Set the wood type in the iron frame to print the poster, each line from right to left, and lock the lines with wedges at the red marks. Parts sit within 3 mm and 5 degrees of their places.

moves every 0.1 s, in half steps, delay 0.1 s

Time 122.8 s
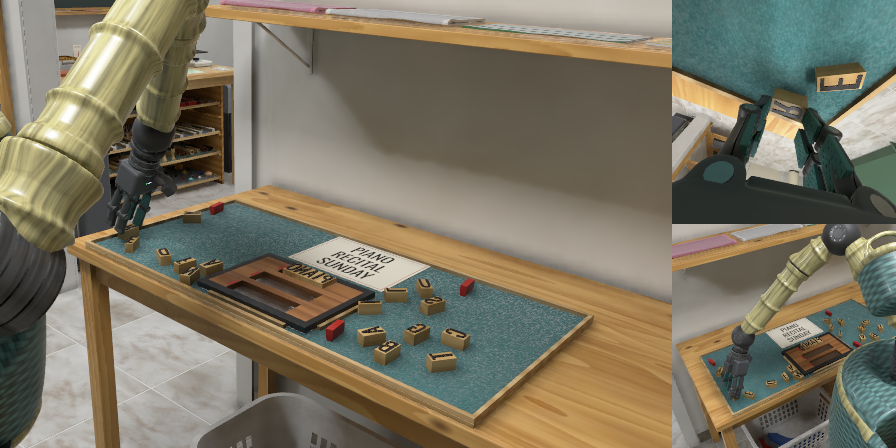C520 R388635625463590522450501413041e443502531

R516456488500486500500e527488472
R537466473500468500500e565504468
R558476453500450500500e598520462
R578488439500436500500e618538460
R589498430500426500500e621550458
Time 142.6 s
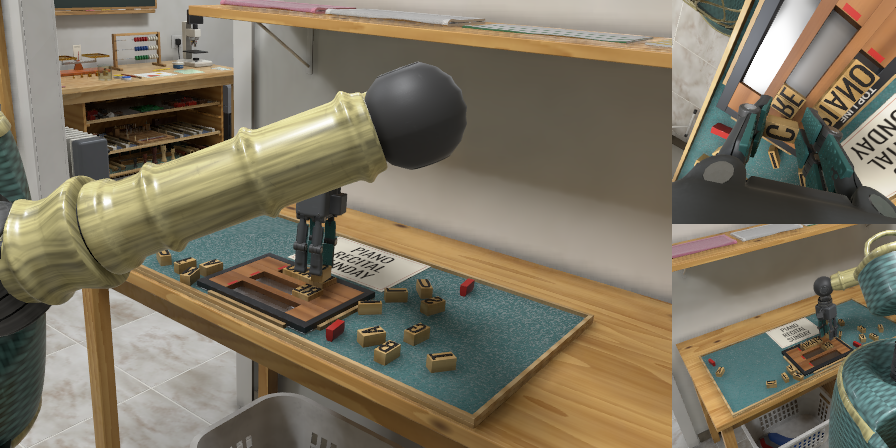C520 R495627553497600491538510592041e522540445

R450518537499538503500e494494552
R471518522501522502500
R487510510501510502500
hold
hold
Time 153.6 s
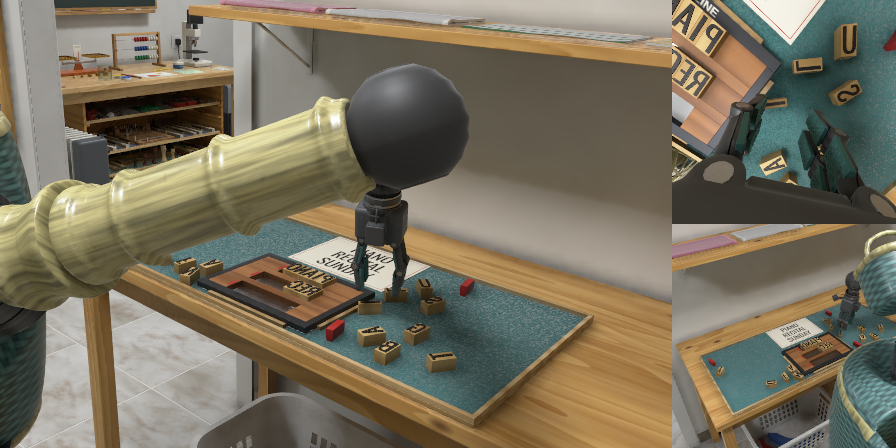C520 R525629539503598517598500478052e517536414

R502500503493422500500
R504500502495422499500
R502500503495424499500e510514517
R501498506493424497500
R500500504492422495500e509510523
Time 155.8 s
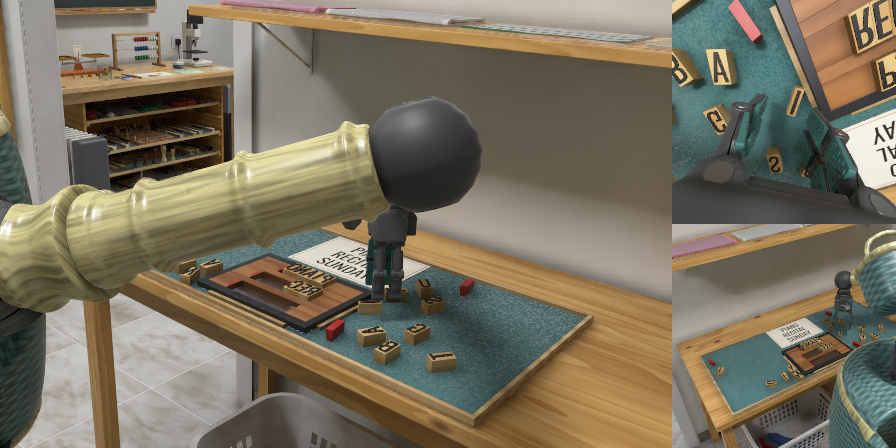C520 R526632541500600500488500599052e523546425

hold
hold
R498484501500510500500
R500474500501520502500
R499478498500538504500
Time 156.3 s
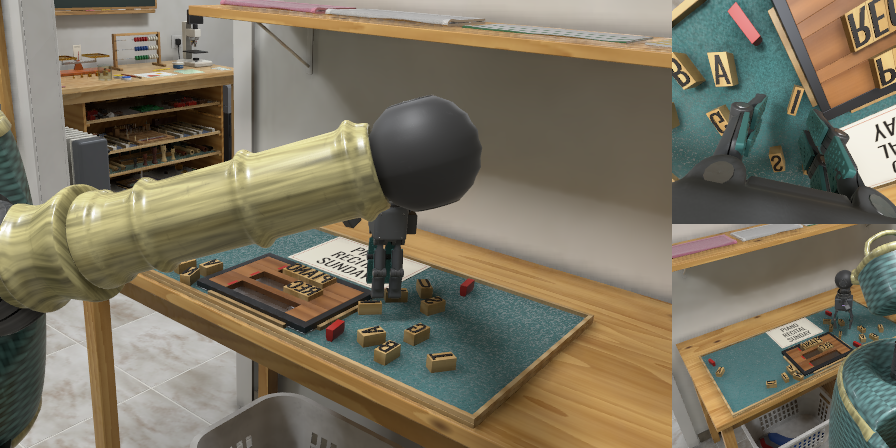C520 R526630541500600500493500600052e523545425

R499492498500556504500
R499500498500568504500e498496492
R498500497501574506500
R498500497504578507500
R496498498505578504500e494496483
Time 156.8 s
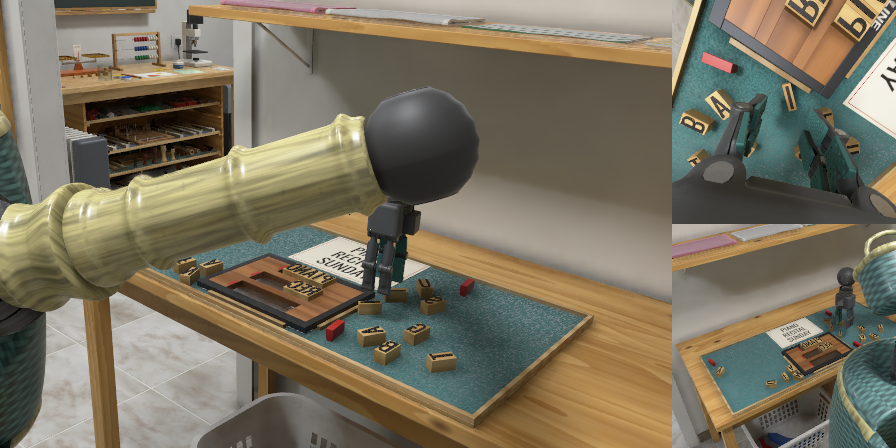C520 R526629540495600503549500587052e522543423

R496500498505576504500
R498500497506576506500
R496498498507576503500e493492476
R495498496505576501500
R495498496505578501500
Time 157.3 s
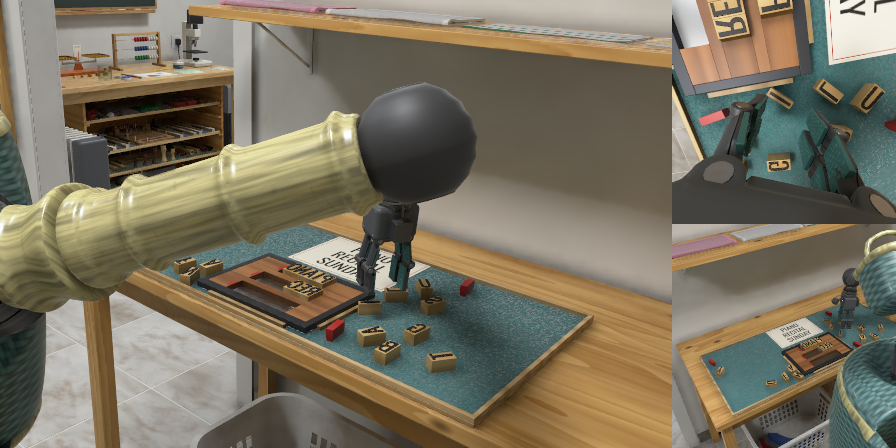C520 R526629540495599511592500540052e520541417

R496500498507578500500e490486483
R495500499509576499500
R495500499508576498500
R495498499505576497500e489472504
R495498499505578497500
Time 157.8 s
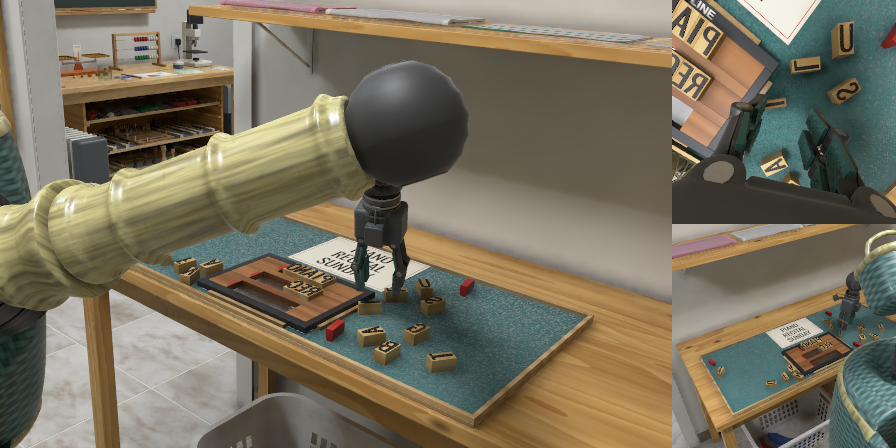C520 R524629539508598518592500462052e517536414

R495500499505578497500
R495498499506576494500e485460530
R493498500503576493500
R496498500503578493500e487458548
R497498502502578492500
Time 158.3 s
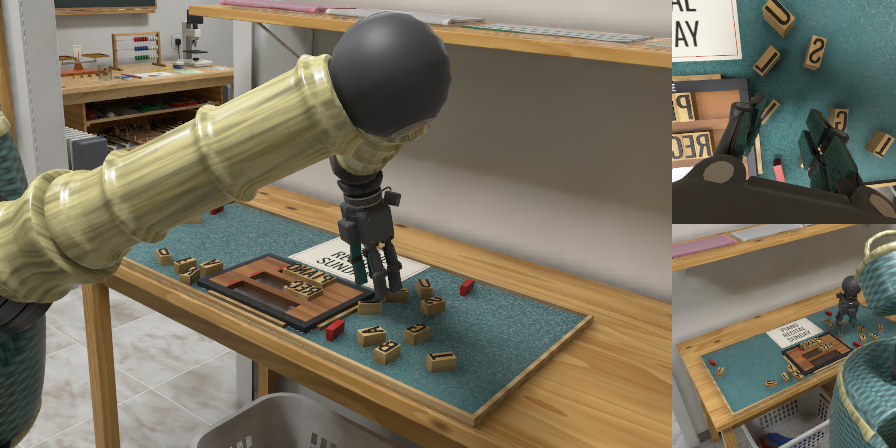C520 R523629538523597512544500410052e513526421

R496502500500578493500e484460563
R496500500500576493500
R498498501499576491500e484468570
R499498503498578492500
R498500504496578493500e485476572
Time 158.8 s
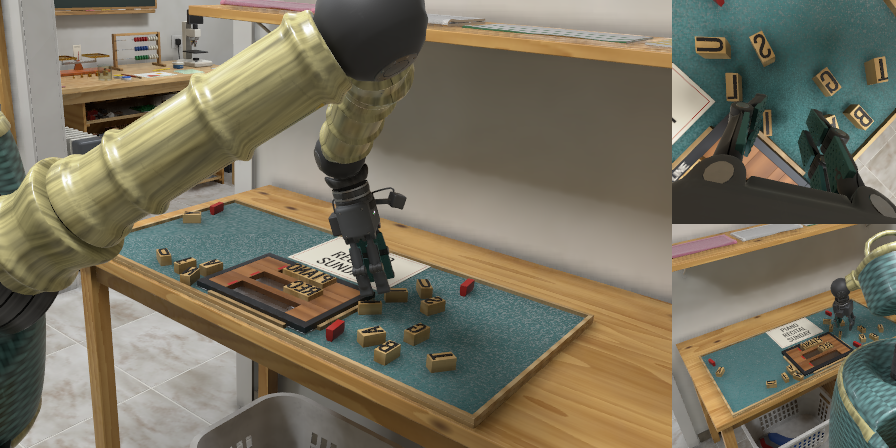C520 R522629539531595492473501404052e508515437

R499500503496576493500
R498498501496576493500e487486564
R498498501494578494500
R501500502493576497500e493498555
R501500502493570497500
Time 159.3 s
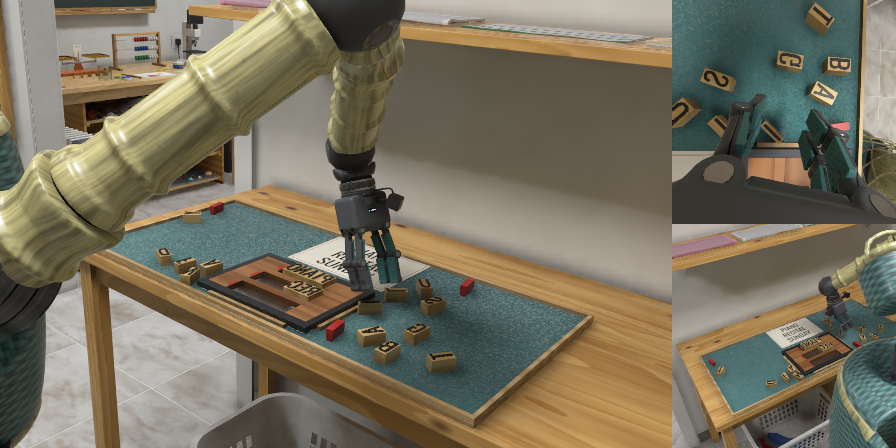C520 R522629539521592468416500446052e504510456

R502500499495564496500e496502535
R500502500496546498500e489494532
R500506500497528499500e479484536
hold
R498500501500504500500
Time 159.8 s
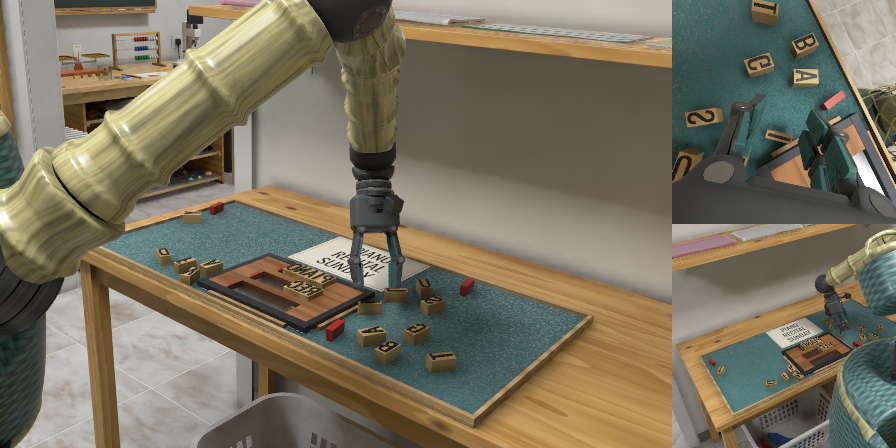C520 R522630539505591458401500488052e501508466

hold
hold
R498496501500490500500e483482510
R498492501503478501500e469468514
R497492499503462501500e477474497
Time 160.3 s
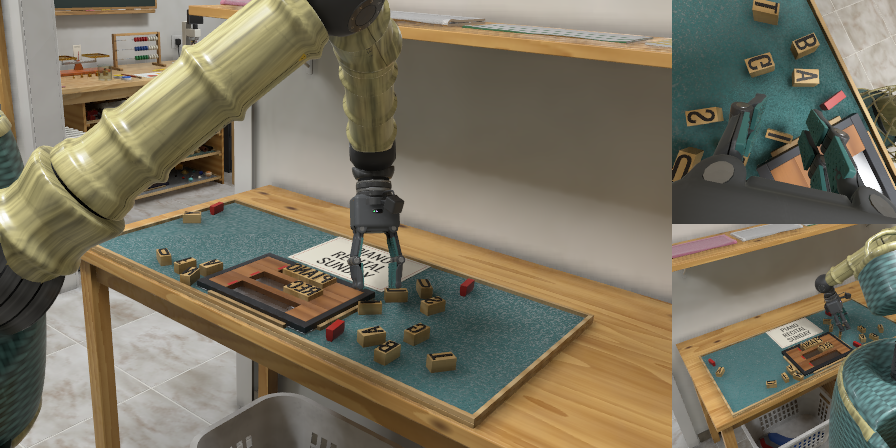C520 R522630539507591459401500483052e500507468

R497496499505444501500e494486474
R501500497507432503500
R499498498507426503500e509498448
R496498500506424506500
R499500498504424507500e517510434
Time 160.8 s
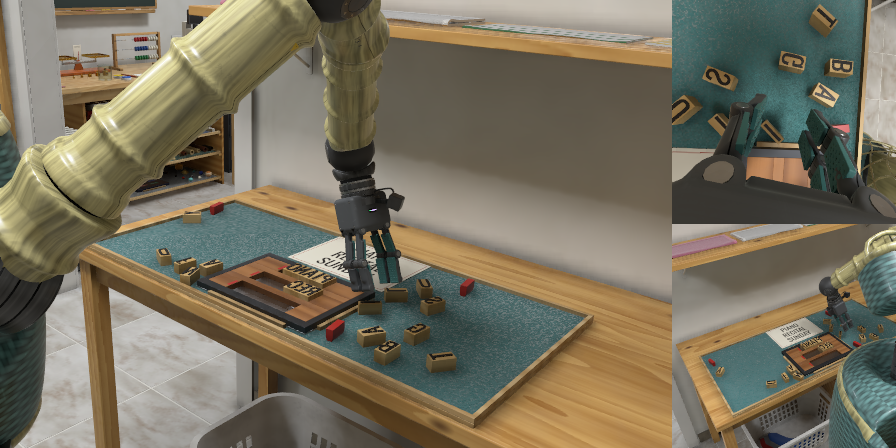C520 R522629539525593473427500432052e498502461

R501500497504424507500
R500500500504422507500e523522426
R500498500502424508500
R502500499502424508500e526536424
R502502499500424507500
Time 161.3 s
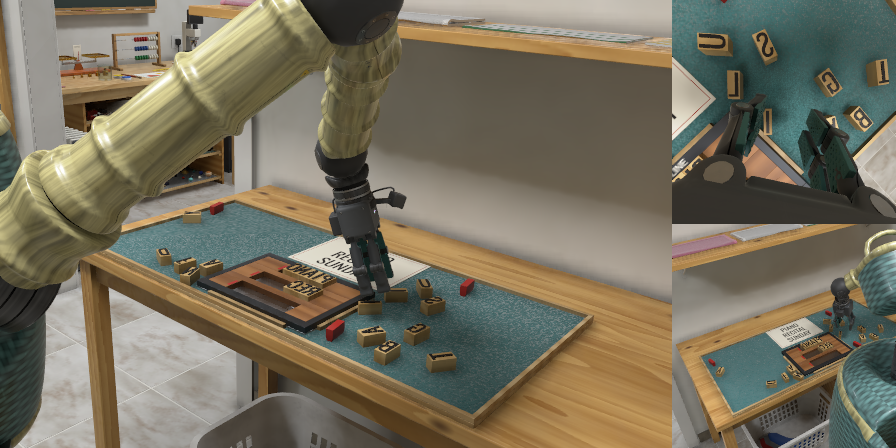C520 R522629539530595497491500400052e503507442

R503500498500424507500e525546429
R503500501498422508500
R503500501497422507500e526554438
R503500501497424507500
R504500502497424507500
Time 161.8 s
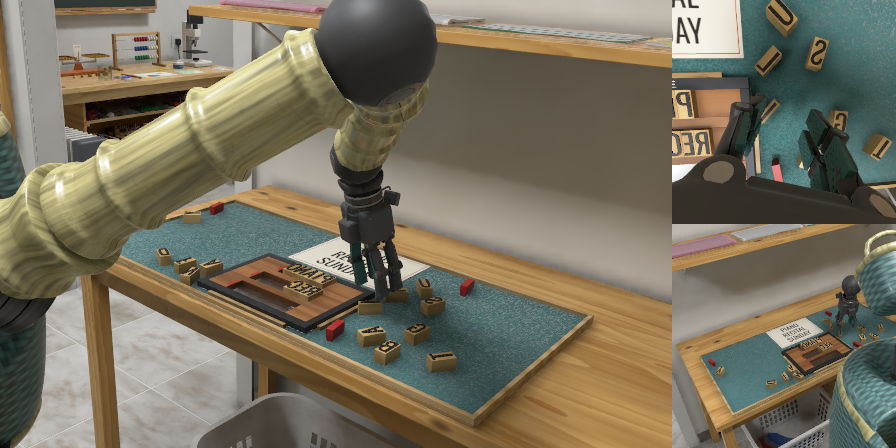C520 R523629539520597514559500419052e509519424

R504500502494422506500e521546469
R502500503493422504500
R504500502495424503500e518540487
R504500502494424501500
R503500505494422501500e516532504
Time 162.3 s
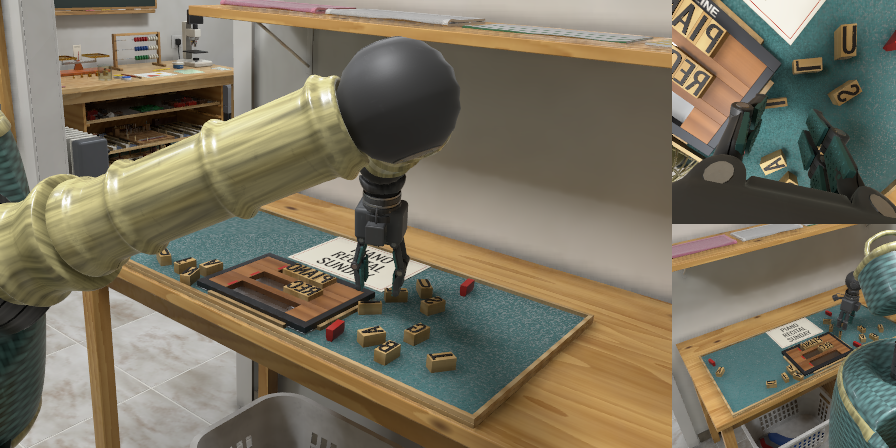C520 R525629539504598517598500478052e515531416

R503500505493422500500
R502500503493422500500e514522515
R502498503493422497500
R502500503493424497500e511514519
R500500504493424497500
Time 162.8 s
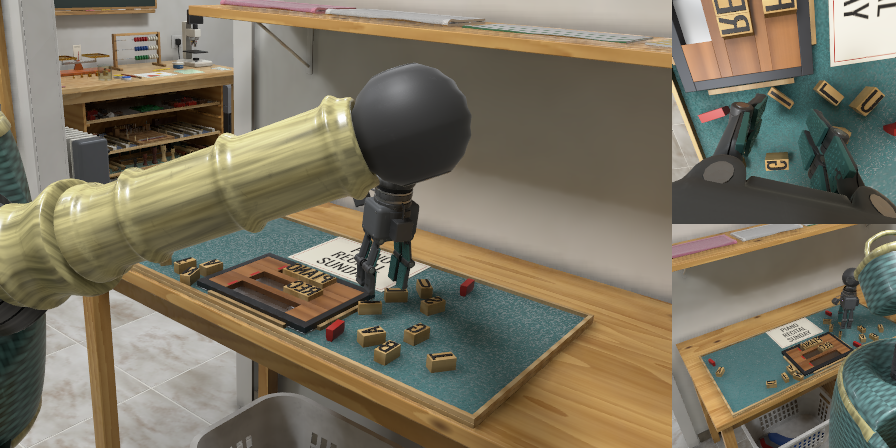C520 R526629540495599510587500549052e518537419

R500500504495424496500
R500498504497422495500e508512516
R500498504496422493500
R500500504498424492500
R499506503499428494500e505512509
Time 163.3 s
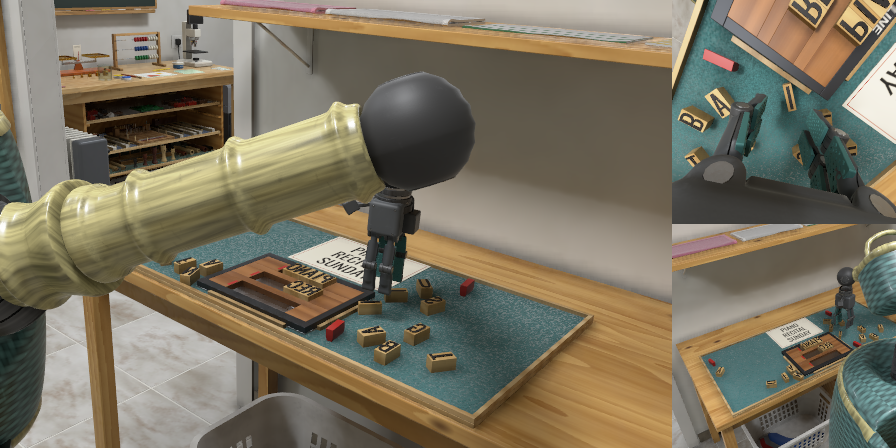C520 R526629541496600501532500595052e520539424

R498510501500436496500
R500514500500454496500
R501516502501472497500
R498510501
R498504501500496500500
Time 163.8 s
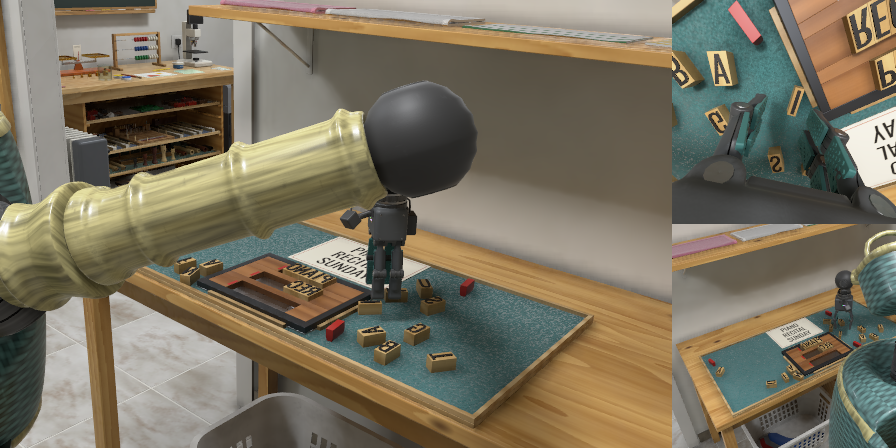C520 R526632541500600500490500599052e522542425

hold
hold
R501510502
R502524503
R501528502e507514508
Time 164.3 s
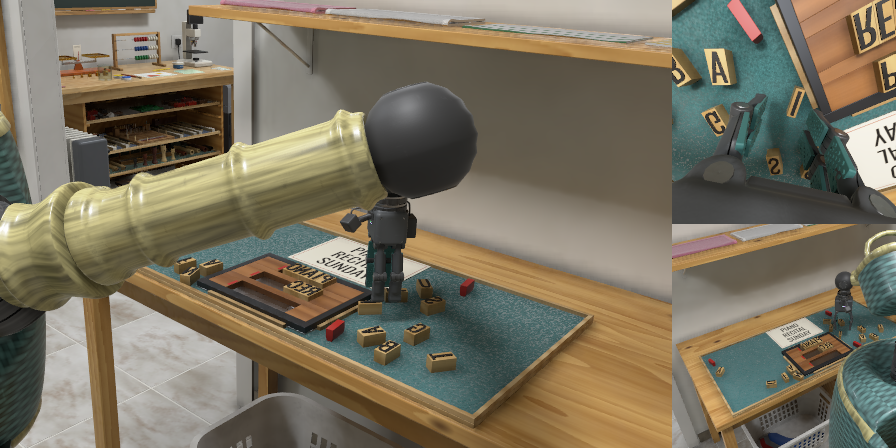C520 R526634541500600500488500599052e522542426

R500524500e507514503
R499520498e504510502
R498516501e502506503
R498508501e502506503
hold
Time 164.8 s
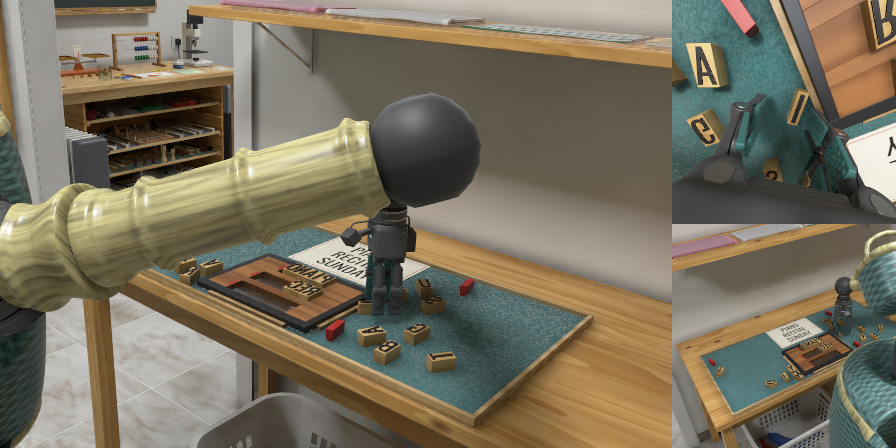C520 R526640542500600500488500599052e523545427

hold
R500500500500502500460
R498500501500502500460
R498500501500500500460
R498500501500498500471
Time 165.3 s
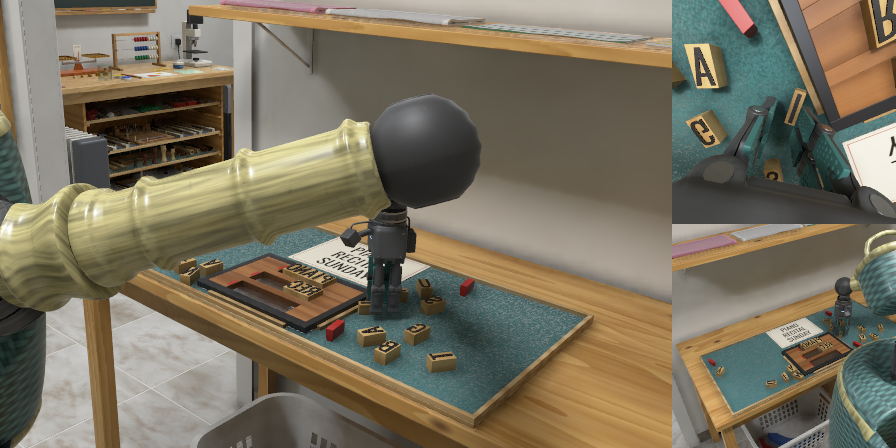C520 R526640542500600500489500599017e523545427

hold
hold
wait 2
R500496500
R503492498
R515492486
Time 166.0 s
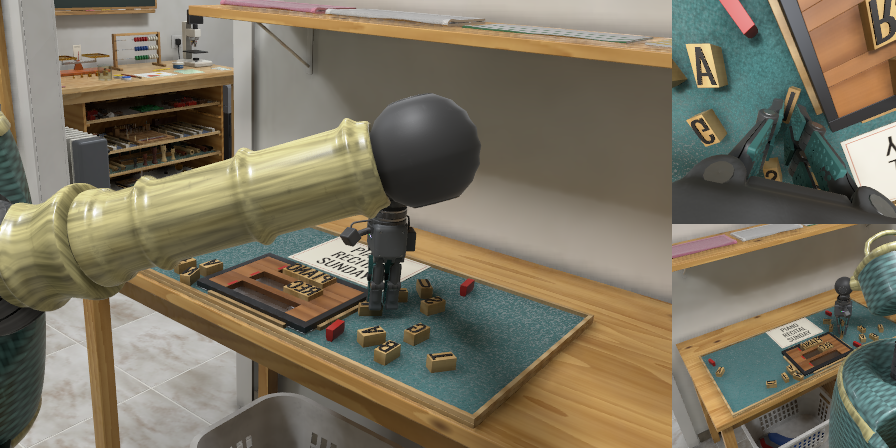C520 R526639542500600500488500599013e523545427

R528494476
R534498471
R536500471
R536500471e499514471
R533500473e500516472
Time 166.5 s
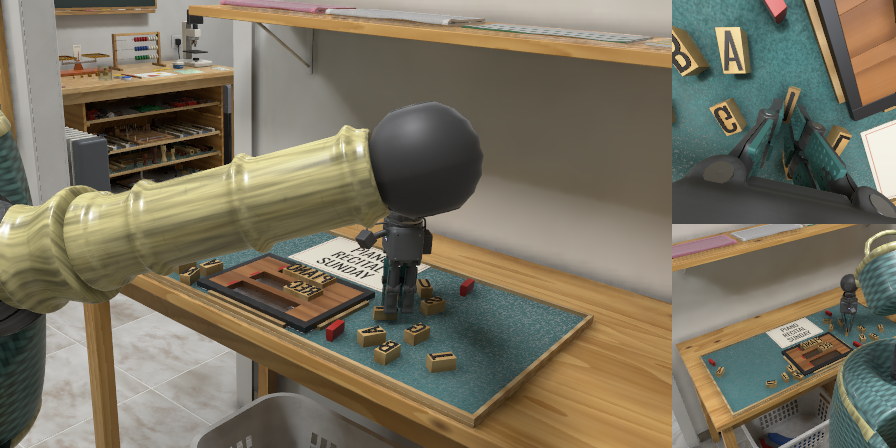C520 R534638536500600500488500599012e523546421

R519506481
R506512494
hold
R498504501
hold
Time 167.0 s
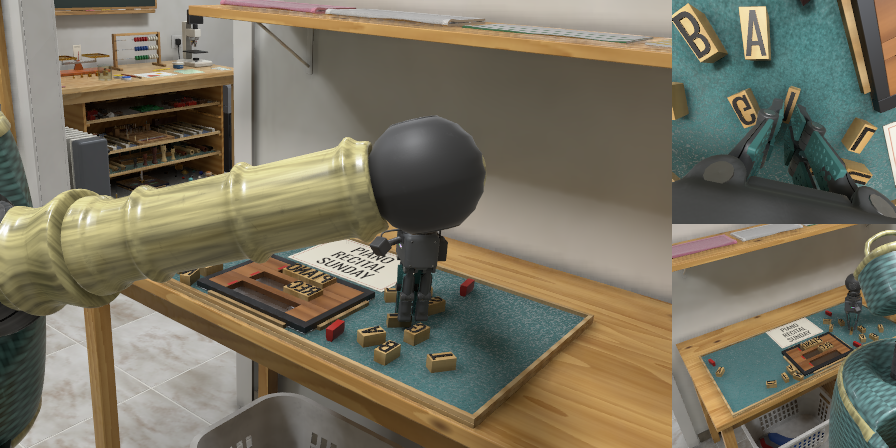C520 R538639532500600500488500599012e523549417

hold
R500500500
hold
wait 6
R498500501500500500510
R498500501500500500507
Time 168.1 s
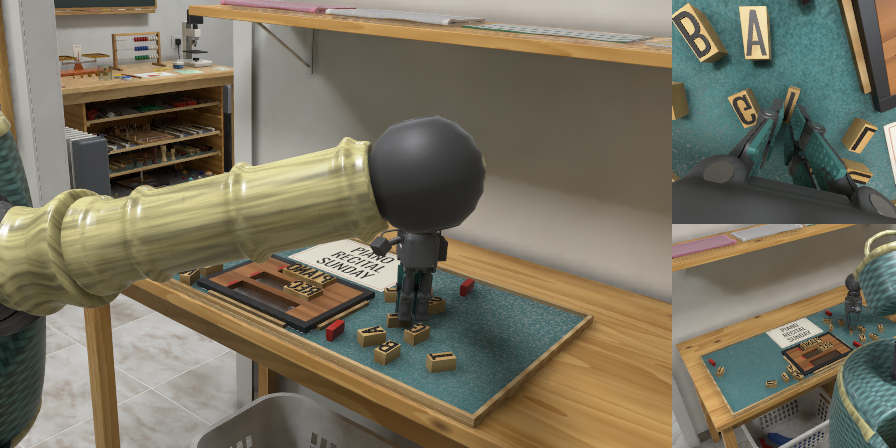C520 R539639532500600500488500599012e523549417

hold
R500498500
R500494500
R498482501
R497470502499502498533
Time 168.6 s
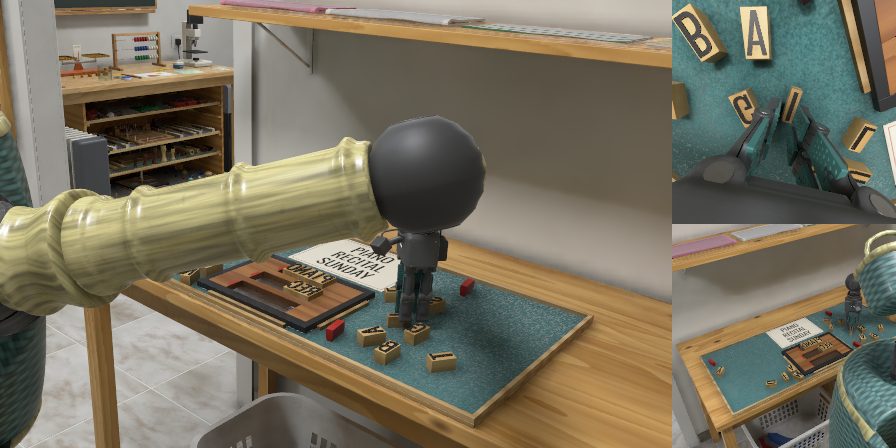C520 R539639532500600500488500599019e523549417

R497462502499510498500
R495462503500522500500
R494476506500542500500e497488502
R492494507500560500500e498490508
R491500508500570500500e497486511
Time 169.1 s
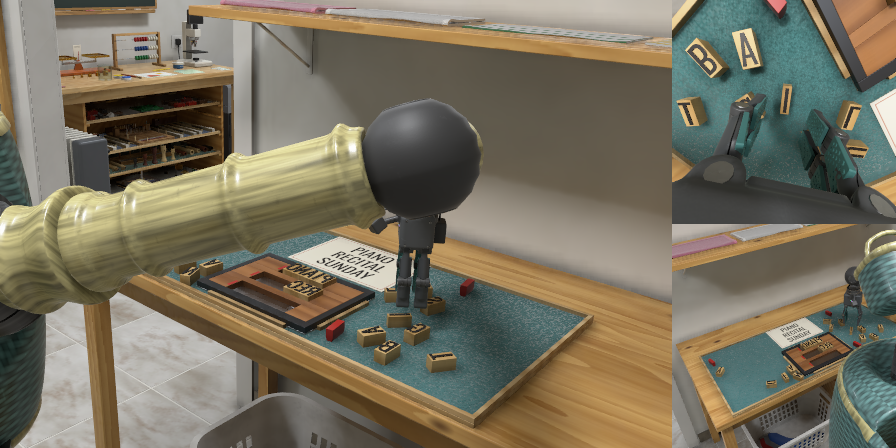C520 R538631532500600500506500600053e521545417

R491498508500576500500e496482512
R488498507500580500500e494480513
R488500507499580498500e495482515
R489500509499580498500e495480515
R491500508500578500500e494478513
